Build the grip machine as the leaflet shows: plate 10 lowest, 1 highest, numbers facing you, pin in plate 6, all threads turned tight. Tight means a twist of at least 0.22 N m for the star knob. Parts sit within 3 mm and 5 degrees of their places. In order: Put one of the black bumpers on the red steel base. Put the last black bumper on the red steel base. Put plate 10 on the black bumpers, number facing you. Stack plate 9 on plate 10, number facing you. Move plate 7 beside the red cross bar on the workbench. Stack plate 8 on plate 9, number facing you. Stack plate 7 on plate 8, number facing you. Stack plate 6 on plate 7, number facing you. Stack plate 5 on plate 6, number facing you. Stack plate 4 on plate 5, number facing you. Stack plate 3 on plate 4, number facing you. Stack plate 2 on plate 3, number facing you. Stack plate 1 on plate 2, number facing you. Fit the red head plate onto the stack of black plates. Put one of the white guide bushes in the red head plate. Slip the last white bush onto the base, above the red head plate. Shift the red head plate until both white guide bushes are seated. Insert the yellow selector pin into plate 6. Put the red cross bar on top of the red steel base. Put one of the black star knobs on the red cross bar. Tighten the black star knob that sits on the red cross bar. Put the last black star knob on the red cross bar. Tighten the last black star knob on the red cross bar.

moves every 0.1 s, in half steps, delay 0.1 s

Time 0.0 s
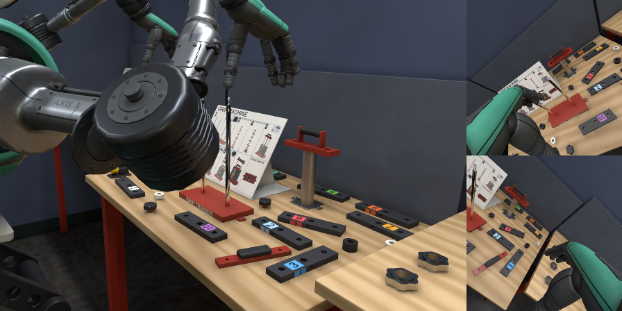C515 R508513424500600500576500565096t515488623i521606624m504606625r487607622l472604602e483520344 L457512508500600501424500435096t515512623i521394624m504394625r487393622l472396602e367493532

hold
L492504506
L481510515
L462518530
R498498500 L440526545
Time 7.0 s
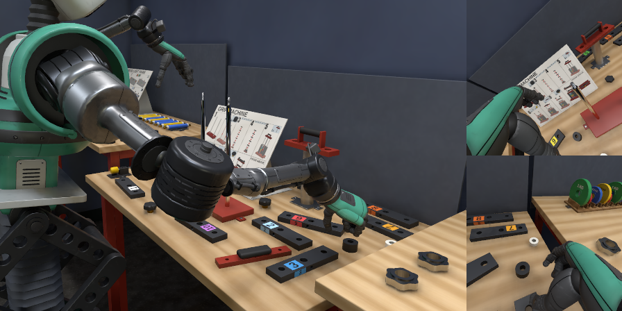C515 R569604468505588547599501487035t515512625i515581626m506544575r490540566l479539560e486548386 L453527574500600501418500442096t515512623i521394624m504394625r487393622l472396602e357507585

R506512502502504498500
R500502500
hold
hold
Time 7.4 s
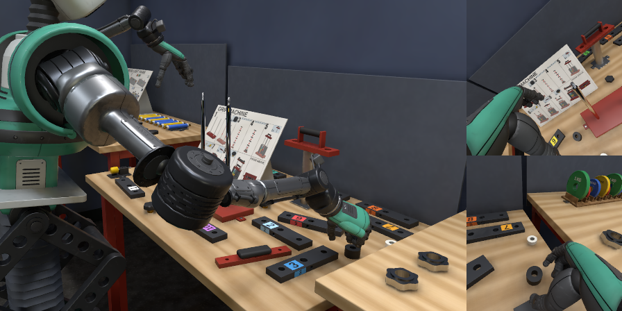C515 R571607468507588548599500484035t515512625i515581626m506544575r490540566l479539560e486549386 L453527574500600501418500442096t515512623i521394624m504394625r487393622l472396602e357507585

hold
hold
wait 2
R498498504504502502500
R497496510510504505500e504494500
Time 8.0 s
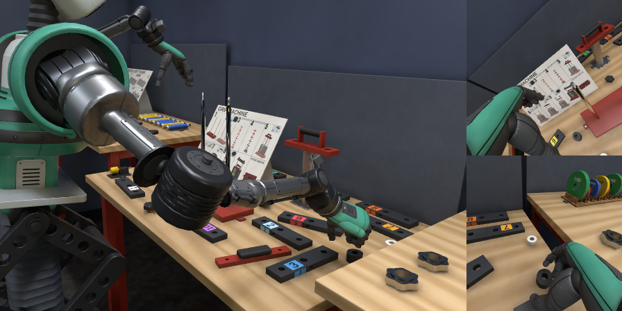C515 R571606469508587548599500484035t515512625i515581626m506544575r490540566l479539560e486549386 L453527574500600501418500442096t515512623i521394624m504394625r487393622l472396602e357507585

R493494518519508509500e504492500
R489490525525512513500e504494500
R484490531533514520500e502496500
R482486537541518526500e502496500
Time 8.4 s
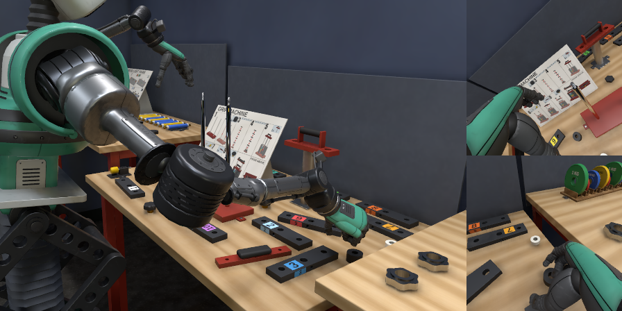C515 R569605473505580560597511478035t515512625i515581626m506544575r490540566l479539560e487548386 L453527574500600501418500442096t515512623i521394624m504394625r487393622l472396602e357507585

R482478541550522529500e504494500
R480474545556526535500e504492500
R482468545560532543500e506490500
R484462545565536551500e506490500
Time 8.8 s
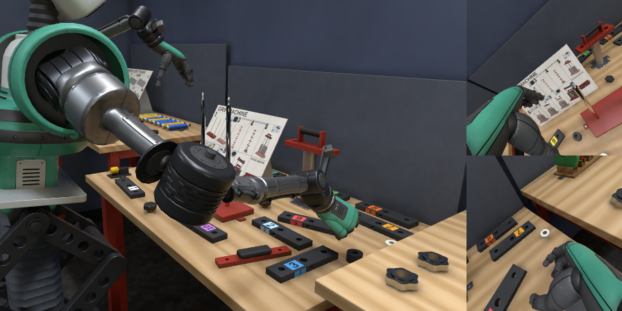C515 R565599483502553585586542472035t515512625i515581626m506544575r490540566l479539560e487547386 L453527574500600501418500442096t515512623i521394624m504394625r487393622l472396602e357507585

R486458541569538558500e506490500
R492454536574542564500e506488500
R498452530576546570500e506488500
R503454522576548578500e506488500
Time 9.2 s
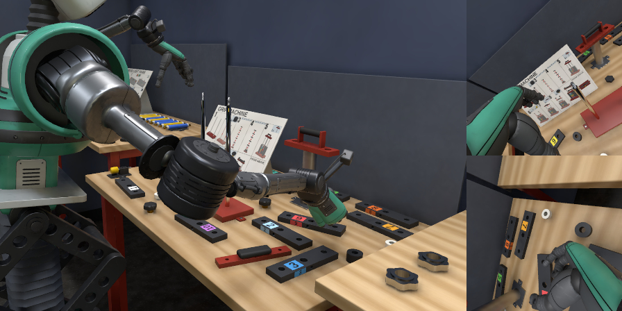C515 R563589492516508598551585484035t515512625i515581626m506544575r490540566l479539560e489545386 L453527574500600501418500442096t515512623i521394624m504394625r487393622l472396602e357507585

R509456514579550584500e506486498
R514460505581554590500e506486498
R518468497581556594500e504488498
R521476489581556598500e504488498
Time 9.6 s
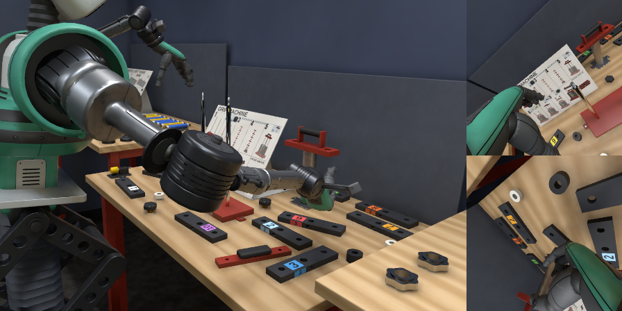C515 R567579494558478579494595531035t515512625i515581626m506544575r490540566l479539560e490542386 L453527574500600501418500442096t515512623i521394624m504394625r487393622l472396602e357507585

R523488483584556600500e504488498
R523498477586558599500e504488498
R522506471584558602500e504488498
R518514467584558600500e502488496
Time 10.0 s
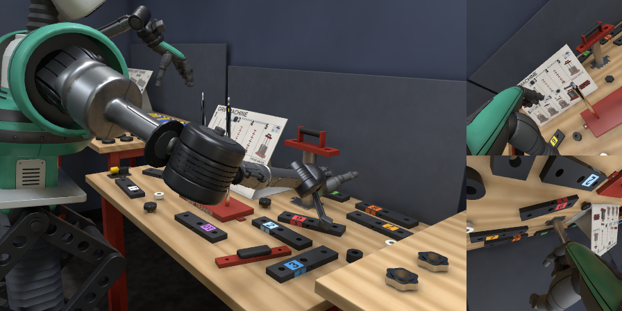C515 R574578488593499537467540585035t515512625i515581626m506544575r490540566l479539560e491539385 L453527574500600501418500442096t515512623i521394624m504394625r487393622l472396602e357507585

R514520465583560598500e502488496
R510526463581564594500e502488496
R508530462579564590500e504488498
R504534462577564584500e502488496
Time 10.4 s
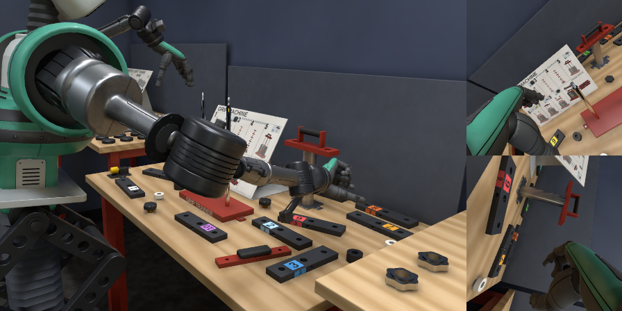C515 R576585480585552511506470595035t515512625i515581626m506544575r490540566l479539560e491536385 L453527574500600501418500442096t515512623i521394624m504394625r487393622l472396602e357507585

R500534462574566576500e502488496
R496536460570568570500e502490498
R494536460564566565500e502490498
R492532462557564559500e502490498
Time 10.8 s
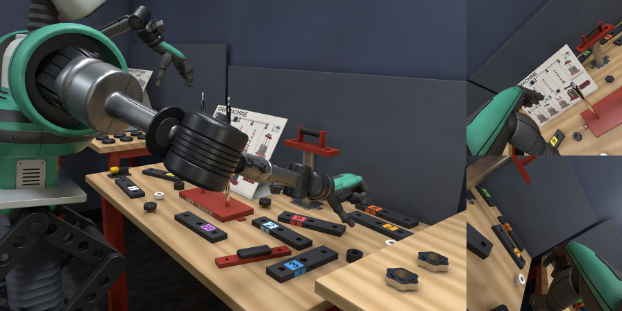C515 R575594472551584516568449553035t515512625i515581626m506544575r490540566l479539560e491534384 L453527574500600501418500442096t515512623i521394624m504394625r487393622l472396602e357507585

R488532465551562553500e502492498
R486530465547560546500e500492496
R486528467540556540500e500494498
R486524471534550534500e500494498
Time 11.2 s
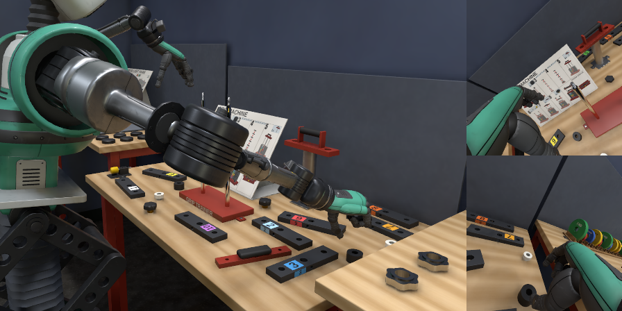C515 R572601465528590532595470500035t515512625i515581626m506544575r490540566l479539560e491532383 L453527574500600501418500442096t515512623i521394624m504394625r487393622l472396602e357507585

R487522475528542529500e502494500
R487518477521536525500
R489514481515530519500
R491510486511522513500
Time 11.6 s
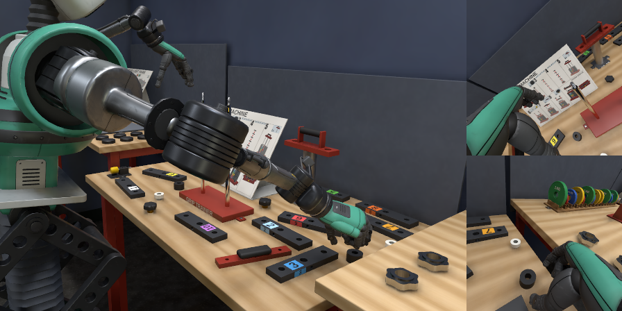C515 R569605460521588542594493467035t515512625i515581626m506544575r490540566l479539560e491532382 L453527574500600501418500442096t515512623i521394624m504394625r487393622l472396602e357507585

R496506492506514508500
R498502496504508504500
hold
hold
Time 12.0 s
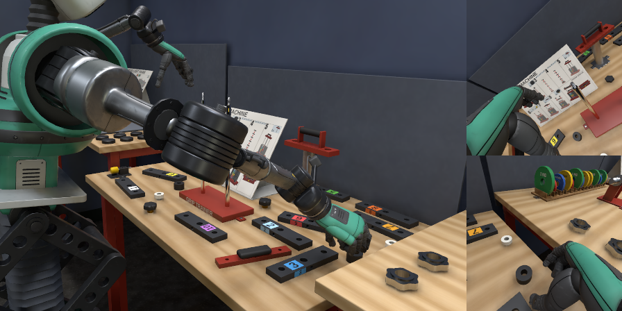C515 R568606458520587545591500458035t515512625i515581626m506544575r490540566l479539560e491532382 L453527574500600501418500442096t515512623i521394624m504394625r487393622l472396602e357507585

hold
R506506508
R515516515498498502500t500502500i500497500
R523526527t500503500r500501500
R528532531t500508499i500493499m501500498r500501498l500500498e518522543
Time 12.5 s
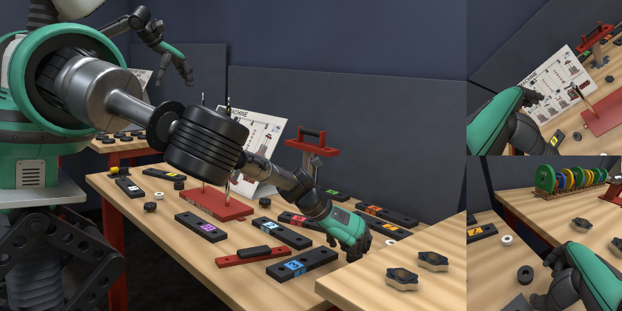C515 R570609460519588544591500459033t515513625i515579626m506544575r490540566l479539560e493535386 L453527574500600501418500442096t515512623i521394624m504394625r487393622l472396602e357507585

R524532531t500500499i500499500m501500500r500501500l500500499e516520543
R515528525t499500500r500500501
R507522516t500498500m500500501l500500501
R503516510
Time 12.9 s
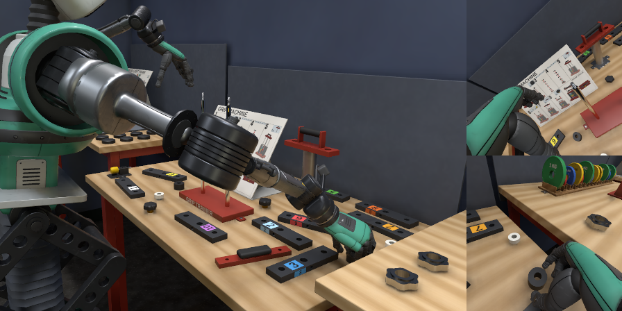C515 R575615466519588544591500459027t515518624i515577626m507544574r490540566l479539559e495538394 L453527574500600501418500442096t515512623i521394624m504394625r487393622l472396602e357507585

Rt500496501
hold
R498500500t498497501
Rt498502500i500497500
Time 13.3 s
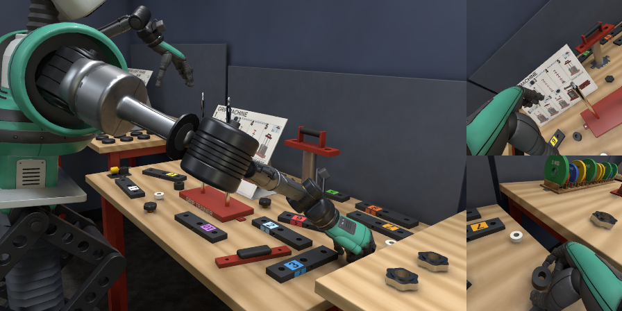C515 R575616467519588544591500459029t517517625i515577626m507544574r490540566l478539560e496539395 L453527574500600501418500442096t515512623i521394624m504394625r487393622l472396602e357507585

Rt498506500i500495500
Ri500495500
Rt499505500i500494500
Rt500505500i500494500
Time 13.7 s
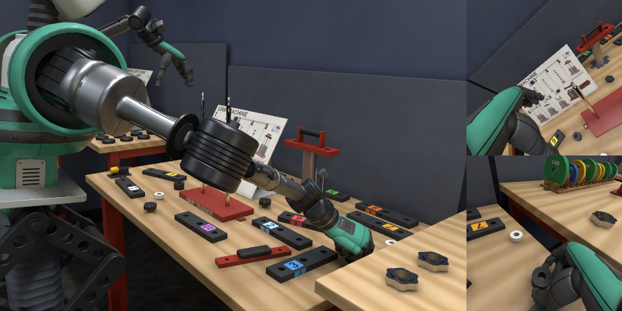C515 R575616467519588544591500459020t515522625i515572626m507544574r490540566l478539560e495539395 L453527574500600501418500442096t515512623i521394624m504394625r487393622l472396602e357507585

Rt500501500i500499500
Rt500505499i500495499m500500499r500500499l501500499
Rt500510498i501491498m500500497r500500497l501500497
Rt500512497i501488497
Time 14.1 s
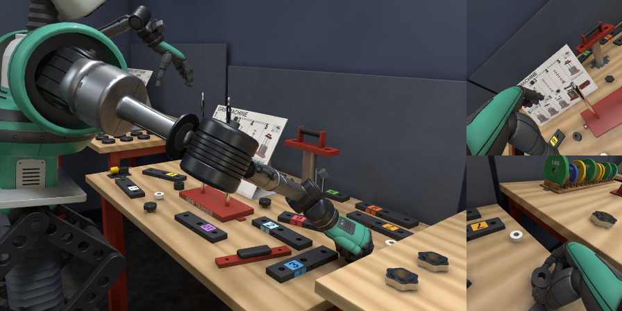C515 R575616467519588544591500459018t515524625i515571626m507544573r490540565l479539558e495539394 L453527574500600501418500442096t515512623i521394624m504394625r487393622l472396602e357507585

Rm500500497r500500497l501500497
Rt501513497i501487497m500500497r500500497
Rm500500497r500500497l500500498
Rt502513497m500500497r500500497l500500498
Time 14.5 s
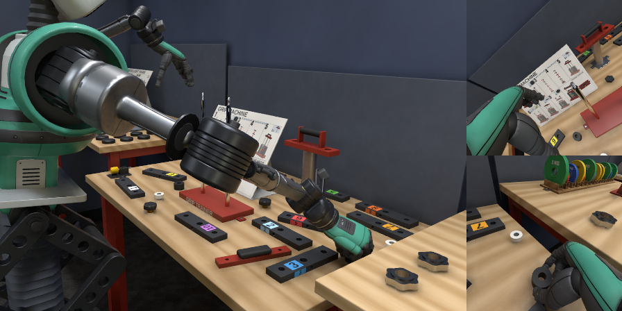C515 R575616467519588544591500459018t515524624i515570625m507544569r490540561l479539555e495539395 L453527574500600501418500442096t515512623i521394624m504394625r487393622l472396602e357507585

R500500500
Rm500500497r500501497l500501498
hold
Rm500500497l500501498
R500498500m500500497r500501498
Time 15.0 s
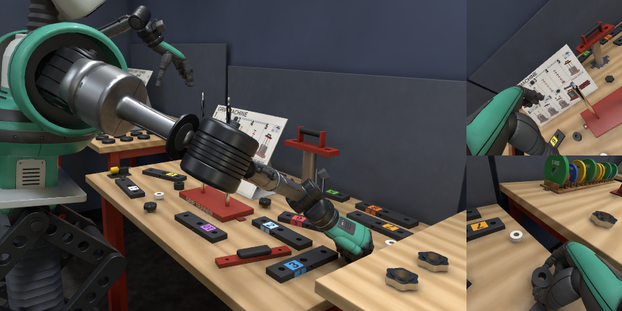C515 R575616467519588544591500459018t515524624i514570625m507544565r490541558l479540553e495539395 L453527574500600501418500442096t515512623i521394624m504394625r487393622l472396602e357507585

R500488500
R500474500
R498454502t500512497m500501500r499502499l500501499
R490440507500498500500
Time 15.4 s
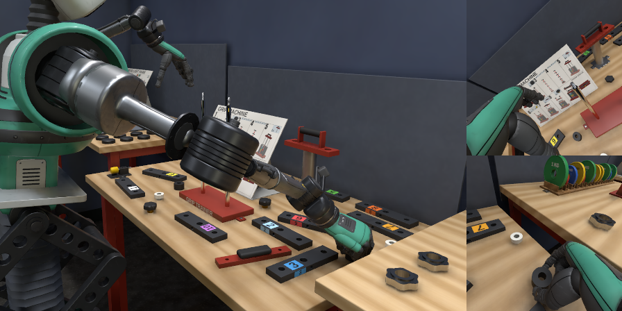C515 R575613467519588544591500459018t515524624i514570625m507544563r490542556l478541551e495537393 L453527574500600501418500442096t515512623i521394624m504394625r487393622l472396602e357507585

R475428517500492500500
R458422530500486500500
R440418545500478500500
R427418558500474500500
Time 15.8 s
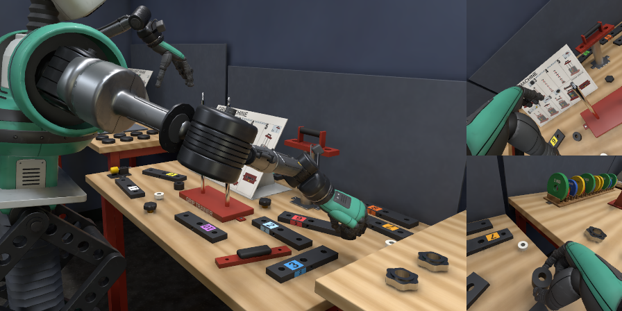C515 R568598472517588545594500466018t514524624i514570625m507545563r490543556l478542551e494532387 L453527574500600501418500442096t515512623i521394624m504394625r487393622l472396602e357507585

R421416562500474502500e499472488
R419416564500474502500e504472494
R422416566500472502500
R422416566500472502500
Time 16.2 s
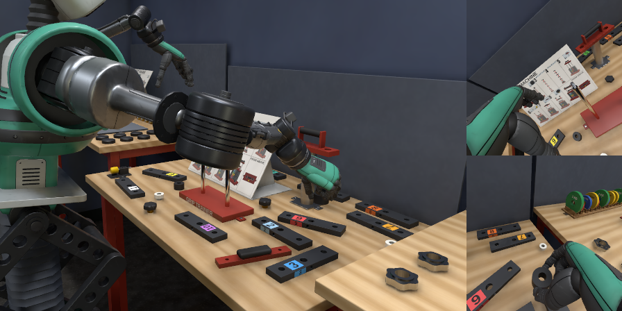C515 R551580485508588547599500484018t514524624i514570625m507545563r490543556l478542551e495527386 L453527574500600501418500442096t515512623i521394624m504394625r487393622l472396602e357508585

R424412566500474502500
R424412566500474500500
R424412566502472500500
R426412566502472502500
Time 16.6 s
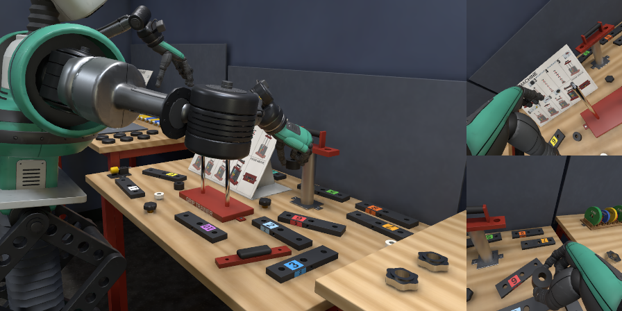C515 R535562498499588548600499503018t514524624i514570625m507545563r490543556l478542551e497524390 L453527574500600501418500442096t515512623i521394624m504394625r487393622l472396602e357507585

R427412566500474502500e522478545
R427410566500474502500
R427410566500474502500
R425412564500476502500
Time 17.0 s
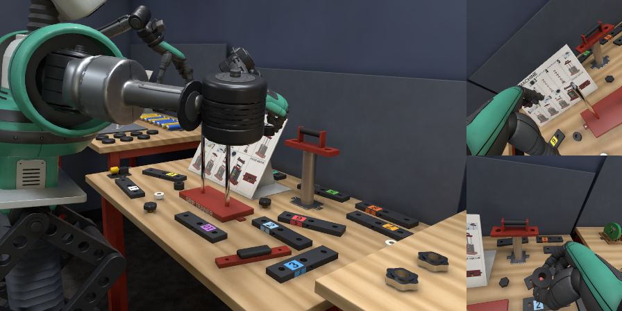C515 R519544512490588547598500522018t514524624i514570625m507545563r490543556l478542551e502520401 L453527574500600501418500442096t515512623i521394624m504394625r487393622l472396602e357507585

R427416562502480500500
R433422558502484500500t502513497e514470567
R448440545e507468560
R464460530500496500500
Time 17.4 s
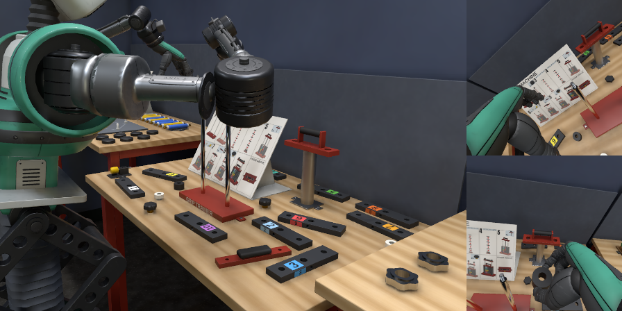C515 R504527524484588545594500535018t514524624i514570625m507545563r490543556l478542551e505514416 L453527574500600501418500442096t515512623i521394624m504394625r487393622l472396602e357507585

R483480515
hold
hold
hold
